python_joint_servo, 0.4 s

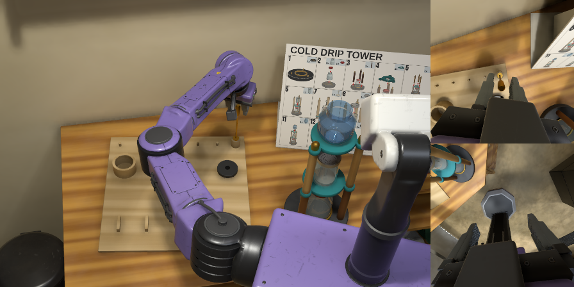R joints 146 42 68 122 101 104 -142, 342 -109 409, 0 0 -100, 0 -100 0, 94. L joints 76 46 100 63 -82 -79 38, 687 362 159, 34 -1 -94, -4 -100 0, 32. Torso joints 815. Base. Camera -529 100 1377, 65 17 -74, 28 -96 2
right.servo_j([2.549, 0.726, 1.195, 2.127, 1.762, 1.818, -2.479])
right.gripper.move(0.094)
left.servo_j([1.333, 0.798, 1.748, 1.105, -1.428, -1.379, 0.667])
left.gripper.move(0.032)
torso.move(0.815)
base.move(0.000, 0.000, 0.000)

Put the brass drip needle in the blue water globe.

left.servo_j([1.330, 0.794, 1.754, 1.095, -1.420, -1.382, 0.660])
left.gripper.move(0.008)
